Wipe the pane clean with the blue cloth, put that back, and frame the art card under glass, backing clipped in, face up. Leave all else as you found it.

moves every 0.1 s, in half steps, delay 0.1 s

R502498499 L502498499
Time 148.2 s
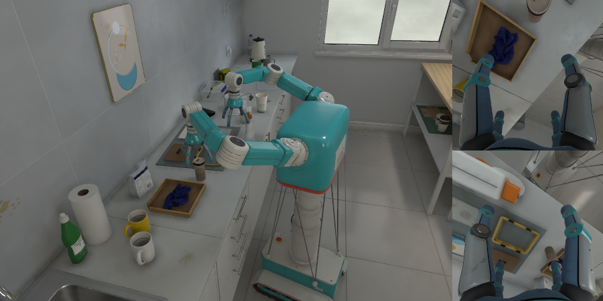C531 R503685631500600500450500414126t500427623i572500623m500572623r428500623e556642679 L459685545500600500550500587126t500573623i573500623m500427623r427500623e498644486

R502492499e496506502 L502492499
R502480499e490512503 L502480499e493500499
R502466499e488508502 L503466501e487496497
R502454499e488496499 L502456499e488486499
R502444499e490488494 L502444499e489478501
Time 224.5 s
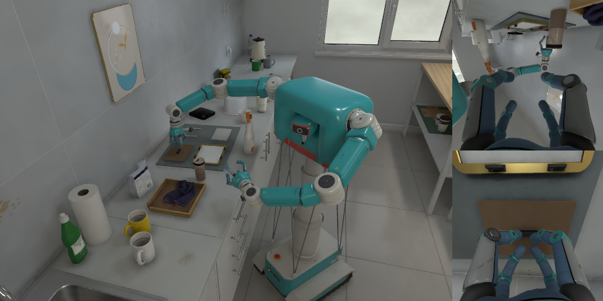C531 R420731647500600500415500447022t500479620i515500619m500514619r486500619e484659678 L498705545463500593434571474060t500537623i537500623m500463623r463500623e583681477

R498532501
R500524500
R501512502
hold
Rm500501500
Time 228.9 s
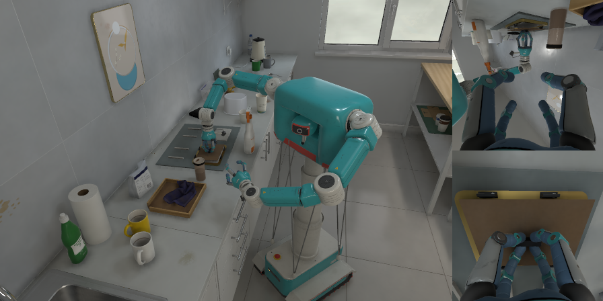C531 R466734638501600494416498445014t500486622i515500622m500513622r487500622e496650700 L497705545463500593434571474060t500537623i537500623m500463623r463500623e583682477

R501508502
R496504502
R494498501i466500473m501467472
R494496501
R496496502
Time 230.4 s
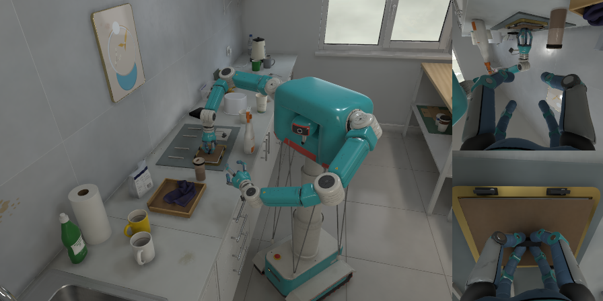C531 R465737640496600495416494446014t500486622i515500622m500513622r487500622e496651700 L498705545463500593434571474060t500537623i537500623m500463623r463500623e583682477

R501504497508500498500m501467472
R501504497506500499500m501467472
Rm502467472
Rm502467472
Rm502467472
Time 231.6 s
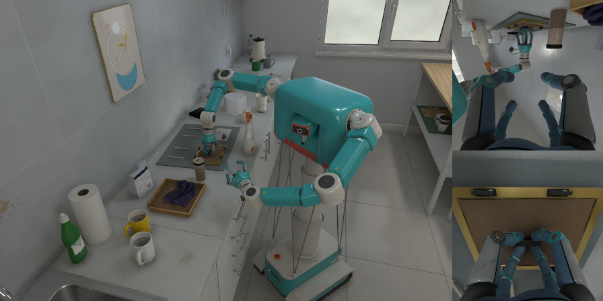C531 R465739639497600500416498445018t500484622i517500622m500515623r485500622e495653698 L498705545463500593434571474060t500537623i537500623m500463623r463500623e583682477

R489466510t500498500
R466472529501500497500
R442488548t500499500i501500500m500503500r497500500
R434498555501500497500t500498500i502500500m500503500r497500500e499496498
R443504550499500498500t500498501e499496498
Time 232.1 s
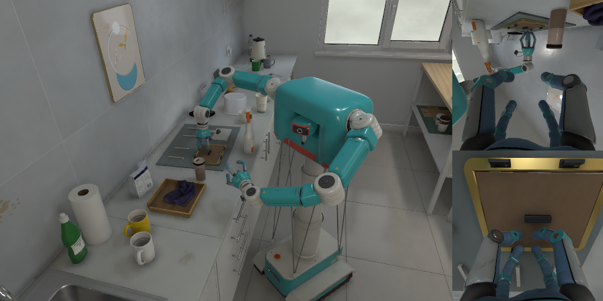C531 R456734647499600500416499445025t500481622i520500622m500519623r481500622e496650700 L498705545463500593434571473060t500537623i537500623m500463623r463500623e583682477

R466514529499500498500i502500501m500502501r498500501e495508496
R487526514
R497520504m500501500
hold
hold
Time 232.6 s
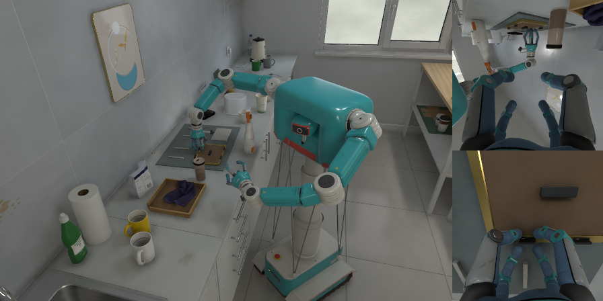C531 R449738653500600500416500445029t500479623i522500623m500521623r479500623e495652698 L497705545463500593434571473060t500537623i537500623m500463623r463500623e583681477

hold
R501496502t500505500i494500500m500496500r506500500
hold
Rt500505500i494500500m500496500r506500500
Rt500505500i494500500m500495500r506500500
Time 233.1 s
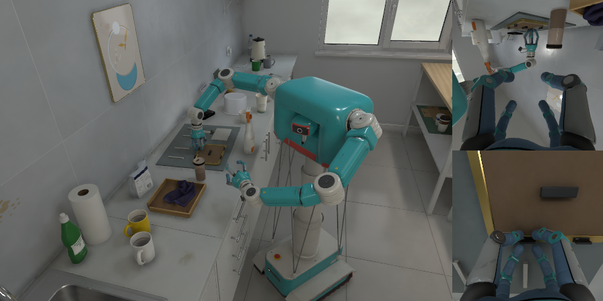C531 R449738653500600500416500445022t500483623i518500624m500518623r483500624e495652698 L498705545463500593434571474060t500537623i537500623m500463623r463500623e583681477

Rt500505500i494500500m500495500r506500500
Rt500505500i494500500m500495500r506500500
Rt500505500i494500499m500495500r506500499
Rt500502500i493500499m500495500r507500499
Rt500500499i498500499m500495500r502500499
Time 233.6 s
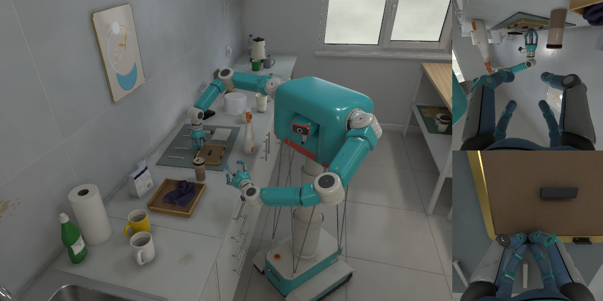C531 R449738653500600500416500445011t500489624i512500624m500513623r489500624e495652698 L498705545463500593434571474060t500537623i537500623m500463623r463500623e583681477

R501498502498496501500m500495500
R503498501498474501500t500508496i488500494m500491495r512500494
R504498500500446500500t500520488i472500480m500475481r527500481
R507498501502422499500t500529479i461500465m500463465r538500465
R508498503500406500500t500531475i459500459m500461460r540500459
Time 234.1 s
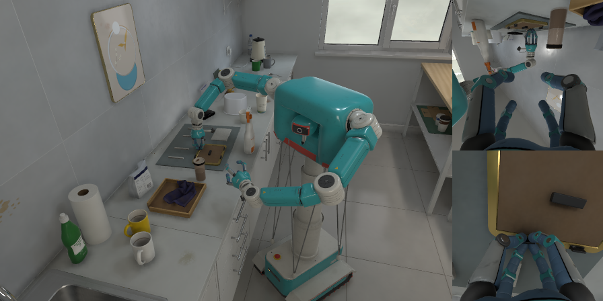C531 R449738653500600500434500425009t500489623i511500624m500511624r491500624e495652699 L498705545463500593434571474060t500537623i537500623m500463623r463500623e583681477

R508498503500398500500
R507498505500396500500
R505498506500398500500
R505498506501402502500e501492502 Le502500499
R504498507501414502500
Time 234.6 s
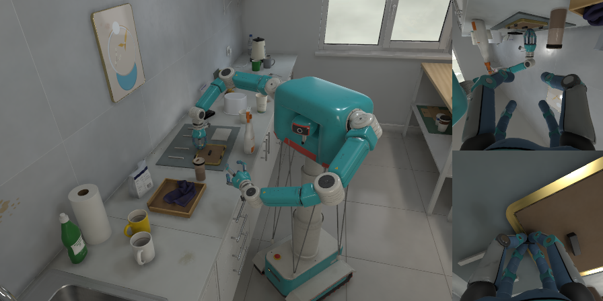C531 R451738653500600499512499401009t500489623i511500624m500511624r491500624e496652700 L498705545463500593434571474060t500537623i537500623m500463623r463500623e583681477

R502498508502432499500
R501498506502460499500
hold
hold
R501498502
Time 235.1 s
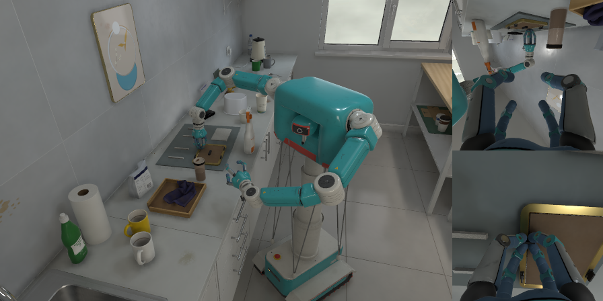C531 R451738654500600500559500419009t500489623i511500624m500511624r491500624e496651700 L498705545463500593434571474060t500537623i537500623m500463623r463500623e583681477

Ri459500460m500461461r540500460
R501496502t500523483i468500472m500469473r531500473
R501494502500502500500t500505495i490500491m500491491r508500492
R499480498500508500500t500491499i508500498m500509498r490500499
R497466490500520500500t500489500i511500499m500512499r487500500
R494470476500546500500t500488501i512500500m500513501r485500501
R492488463500568500500t500495501i507500501m500507501r492500501
R490498458498580501500m500502501
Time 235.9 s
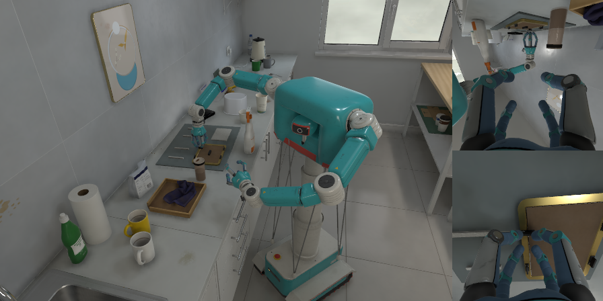C531 R450733652500600500543500410028t500479623i519500622m500520622r481500623e496649700 L498705545463500593434571474060t500537623i537500623m500463623r463500623e583681477

R490498458498582501500i500500501r500500501
R490496458500582500500t500501500r501500500
R491498457500582500500r501500500e479510468
R490498458500584500500
R491496460500584500500
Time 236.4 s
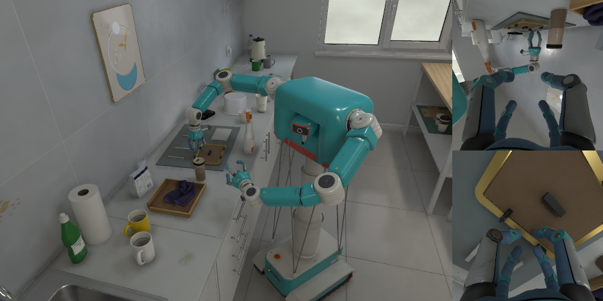C531 R447734640500600500470500405031t500478623i522500623m500522623r478500623e490654692 L498705546463500593434571474060t500537623i537500623m500463623r463500623e583681477

R491496462500580500500
R491500464498570501500
R494516476498548501500
R499528489500524500500
R502520499
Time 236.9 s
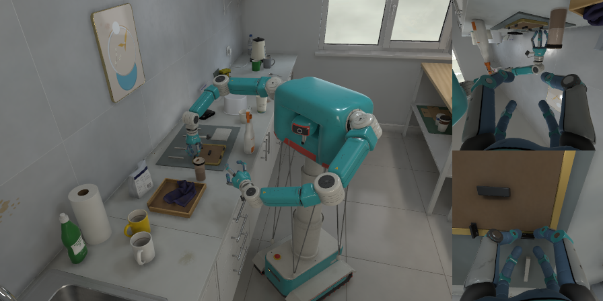C531 R444735630500600500418500443030t500478623i522500623m500522623r478500623e486658685 L498705545463500593434571474060t500537623i537500623m500463623r463500623e583681477

hold
R501498502
hold
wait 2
R499498503t500505500i495500500m500495500r505500500
R498498505
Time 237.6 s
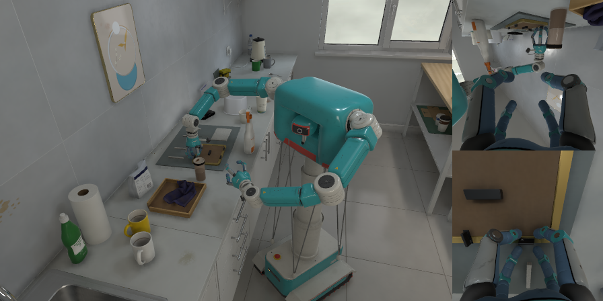C531 R444738630500600500416500445030t500478623i522500623m500522623r478500623e486659684 L497705545463500593434571474060t500537623i537500623m500463623r463500623e583681477

Rt500505500i494500500m500495500r505500500
R501498502t500505500i494500500m500495500r505500500
Rt500505500i494500500m500495500r505500500
Rt500505500i494500500m500495500r505500500
Rt500505500i494500500m500494500r506500500
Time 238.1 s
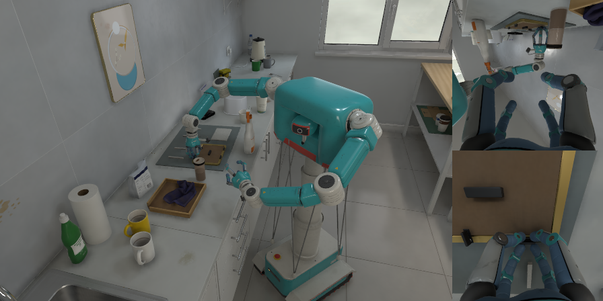C531 R444738631500600500416500445015t500487623i514500624m500515623r485500623e486659684 L498705545463500593434571474060t500537623i537500623m500463623r463500623e583681477

Rt500505500i493500499m500494500r506500500
Rt500505500i492500499m500494500r506500500
R499500503500496500500t500500499i491500498m500499499r501500499
R501500502500472500500t500501499m500496498r503500498
R504502503500446500500t500510494i483500490m500484491r516500491
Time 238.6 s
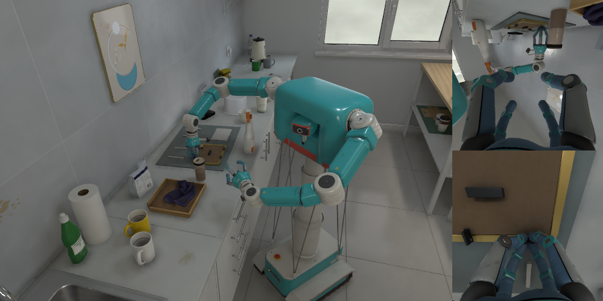C531 R444738630500600500418500442009t500489624i512500626m500512625r489500624e486659684 L498705545463500593434571474060t500537623i537500623m500463623r463500623e583681477

R506502503500422500500t500509496i486500492m500486493r513500494
R506500503501404502500t500510495i487500491m500485492r513500493e501494502
R507500505501396502500t500511494i485500491m500483491r514500492
R505500506502394499500t500512494i484500490m500482490r515500491
R505500506502398499500t500513493i483500489m500481489r517500490
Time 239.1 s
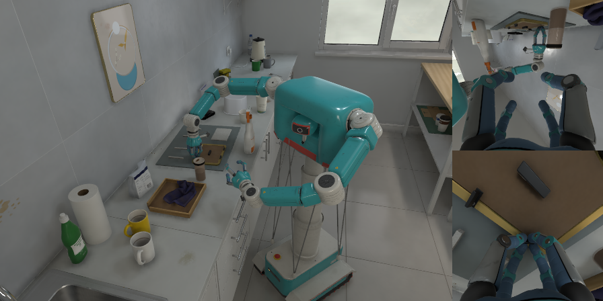C531 R445738631499600499475499403010t500489624i510500624m500512625r490500624e487658685 L498705545463500593434571473060t500537623i537500623m500463623r463500623e583681477

R504500507501402502500i482500488m500479488r518500489
R502500508501412502500t500515492i480500487m500478487r519500488
R501500506500430500500i479500486m500477486r520500487e497494499
R500500504502458499500t500516490i478500485m500476485r522500486
Rt500517490i477500484m500475484r523500485
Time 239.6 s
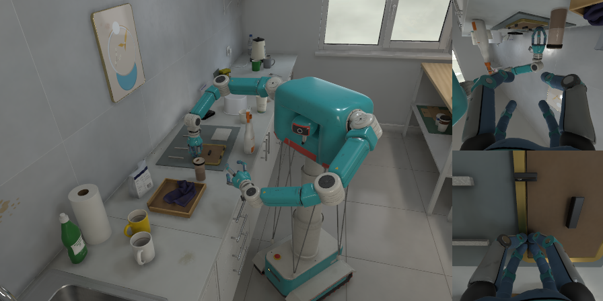C531 R446738632500600499556500417010t500489624i510500624m500512625r490500624e487658686 L498706546463500593434571474060t500537623i537500623m500463623r463500623e583682477

Rt500518489i476500483m500473483r524500484
Rt500519489i474500482m500472482r525500483
hold
Rt500512492i482500487m500480487r517500488
R499496503500502500500t500499497i499500495m500497495r501500496
R505482502500508500500t500490499i510500498m500508498r489500499
R517468498500520500500t500488500i512500499m500510499r487500500
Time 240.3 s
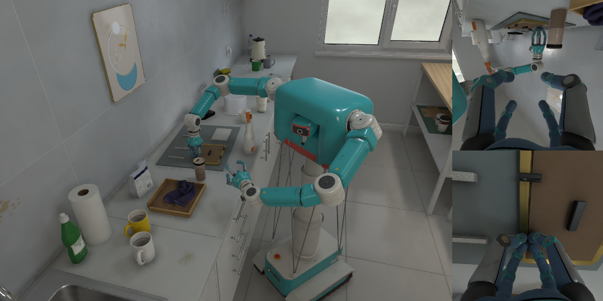C531 R446738632500600500558500419010t500489623i510500624m500512624r490500623e487657686 L498705545463500593434571474060t500537623i537500623m500463623r463500623e583682477

R537472492498546501500t500489501i512500501m500511500
R553488493500568500500t500496500i506500501m500506501r494500501
R559498492500580500500
R561498491500582500500t500501500
R562498490500584500500m500499500
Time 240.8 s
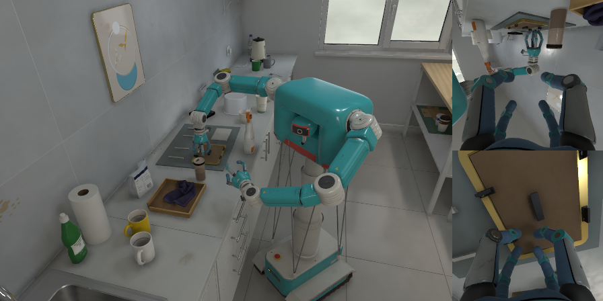C531 R454734631500600500523500403032t500477623i522500623m500522623r478500623e489654690 L498705545463500593434571474060t500537623i537500623m500463623r463500623e583682477

R562498493500584500500m500499500
R562498493497584499500
R561498491497582499500
R558498490500578500500
R554502492500572500500e501500502
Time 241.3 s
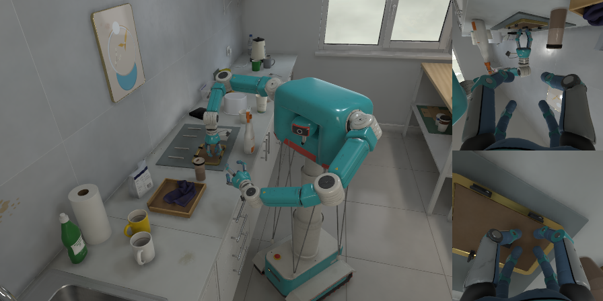C531 R471734628499600499449499414030t500478623i522500623m500522623r478500623e491654693 L498705545463500593434571474060t500537623i537500623m500463623r463500623e583682477

R536516495500550500500
R517528498500524500500
R506522499499508498500
hold
hold
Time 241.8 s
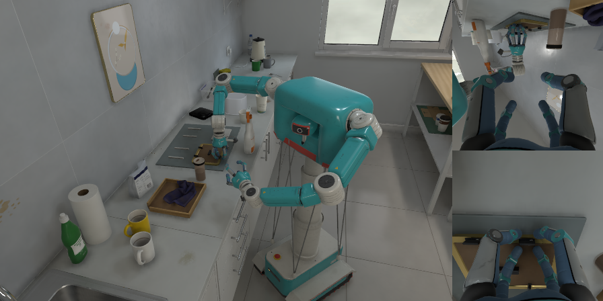C531 R481738626500600500416500445030t500478623i522500623m500521623r478500623e491657693 L497706545463500593435571473060t500537623i537500623m500463623r463500623e583681477

R501498502
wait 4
Rm500501500
hold
hold
R499498503t500505500i496500500m500495500r505500500
R496498505m500495500
Rt500505500i496500500m500495500r505500500
Rt500505500i496500500m500495500r505500500
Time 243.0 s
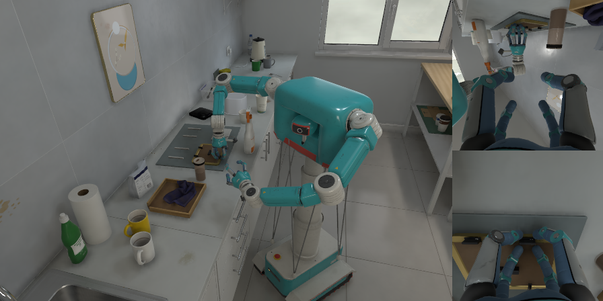C531 R480738627500600500416500445024t500482623i520500623m500519623r481500623e491657693 L498705545463500593434571474060t500537623i537500623m500463623r463500623e583681477

Rt500505500i496500500m500495500r505500500
Rt500505500i496500500m500495500r505500500
Rt500502500i495500500m500495500r505500500
Rt500500499i501500500m500495500r505500500
Ri501500500m500495500r505500500
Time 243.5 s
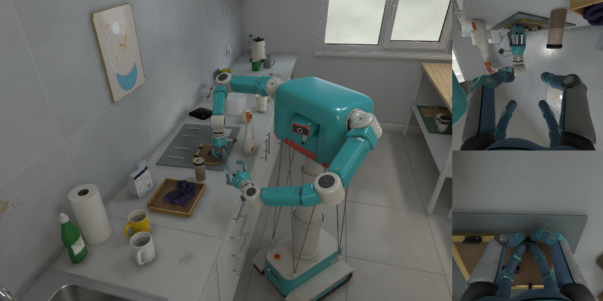C531 R480738627500600500416500445013t500486624i515500624m500512623r487500623e491656693 L498705545463500593434571474060t500537623i537500623m500463623r463500623e583681477

R500498500501496502500m500494499r500500499
R501500502502474499500m500493499r500500499
R499500503502446499500m500493499
R498500501502422499500t500506498i491500496m500490495r508500497
R498502501502404499500t500519489i474500484m500475481r524500484
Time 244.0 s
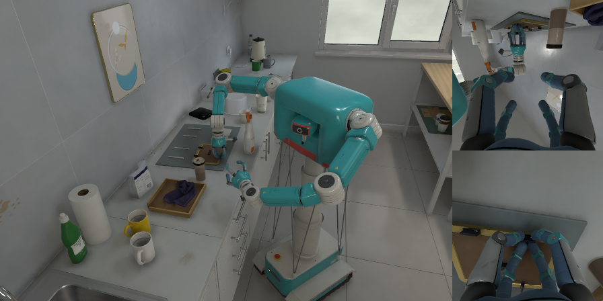C531 R479738627500600500428500430012t500484624i517500624m500509625r490500623e491656693 L498705545463500593434571474060t500537623i537500623m500463623r463500623e583681477

R497502499502396499500t500529480i464500470m500465465r535500469
R497500499502396499500t500529478i462500466m500461458r533500467
R496500497501396497500t500529477m500461459
R499500498502400499500e495490494
R499500498500414500500
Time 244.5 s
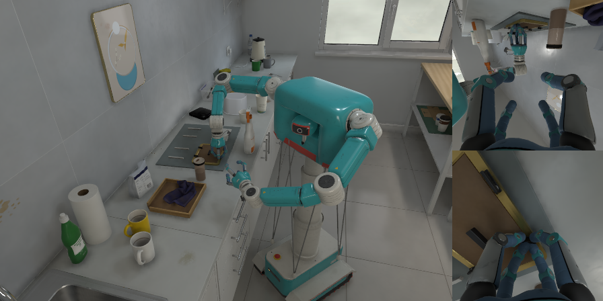C531 R478738626500600500502500400009t500486623i514500622m500508624r496500620e490655692 L498705545463500593434571474060t500537623i537500623m500463623r463500623e583681477

R499500498500430500500t500529478
R500500500500458500500
hold
hold
R500498500t500528478i463500466m500462460r531500468
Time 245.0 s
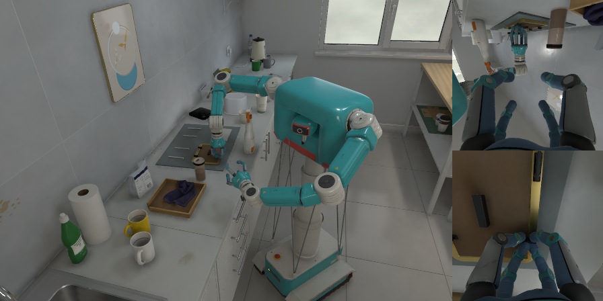C531 R478738626500600500559500419009t500486623i514500622m500508624r496500620e489654691 L498705545463500593434571474060t500537623i537500623m500463623r463500623e583681477

R501494502t500521485i471500477m500470473r522500480
R503480510t500506495i490500493m500493491r502500496
R507468523t500494500i506500500m500511499r484500503
R517472554501502502500t500492501i509500501m500514500r481500503
R525488584501504502500t500490502i510500502m500515501r481500504
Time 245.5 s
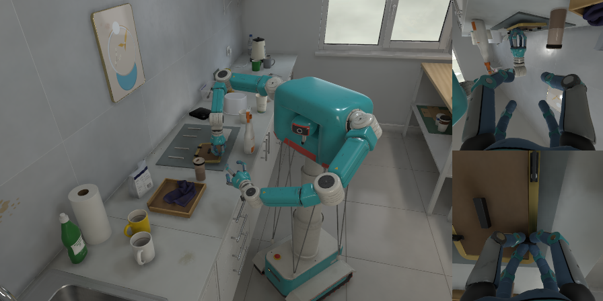C531 R479734629500600500559500419015t500484622i514500621m500512622r489500621e491652693 L497705545463500593434571474060t500537623i537500623m500463623r463500623e583681477

R529498595500506500500t500495501i506500502m500511501r488500502
R527502587t500499501i502500501m500503501r497500501
R517514554500502500500t500501500m500499500r501500500
R507528523500502500500r503500500
R502522508m500498500
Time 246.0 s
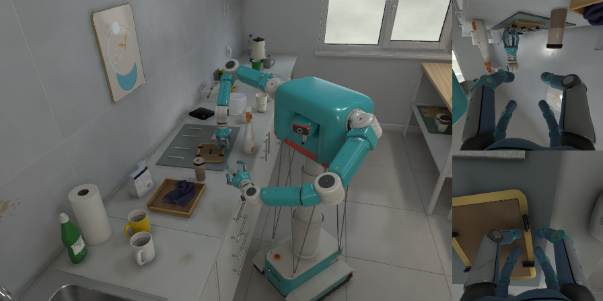C531 R485736649500600500556500417032t500478623i522500623m500523623r477500623e503642707 L498705546463500593434571474060t500537623i537500623m500463623r463500623e583681477

hold
hold
hold
R501498511500492500500
R502498521500486500500
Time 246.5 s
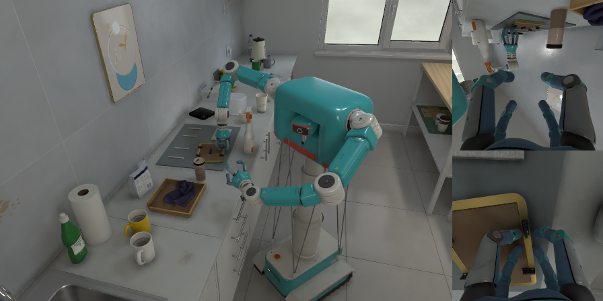C531 R485738649500600500556500417030t500478623i522500623m500522623r478500623e502644707 L498705546463500593434571474060t500537623i537500623m500463623r463500623e583681477

R503498528502484499500
R504498525500484500500
R502498517500490500500
hold
hold
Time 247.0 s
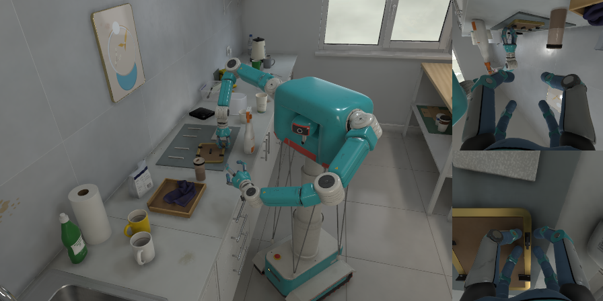C531 R485738655500600500565500424030t500478623i522500623m500522623r478500623e506641709 L498705545463500593434571474060t500537623i537500623m500463623r463500623e583681477

hold
R501498497t500505500i494500500m500495500r505500500
R500498496499500498500
Rt500505500i494500500m500494500r505500500
Rt500505500i494500500m500494500r506500500
Rt500505500i494500500m500494500r506500500
Rt500505500i494500500m500494500r506500500
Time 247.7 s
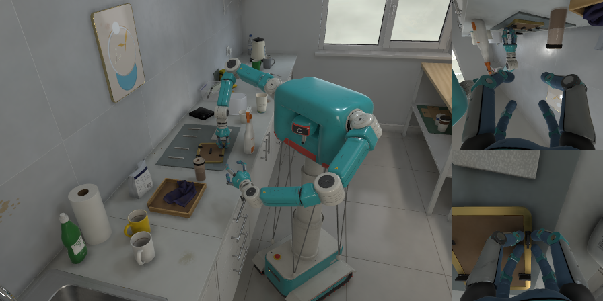C531 R485738654501600500565499424020t500484623i517500624m500517624r483500623e505641709 L498705545463500593434571474060t500537623i537500623m500463623r463500623e583681477

Rt500505500i494500500m500494500r506500500
Rt500505500i499500499m500499499r506500499
Rr502500499
R503502501500494500500t500511493i479500488m500480488r519500489
R500502500500472500500t500521484i465500474m500465474r533500474
